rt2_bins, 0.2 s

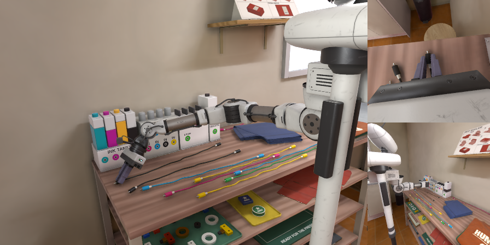R 738 498 16, -9 66 -75, 99 13 0, 13. Base. Camera -196 701 532, 84 -45 -31, -49 -87 -6

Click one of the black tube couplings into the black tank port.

0 128 127 132 128 128 124 255 128 128 128
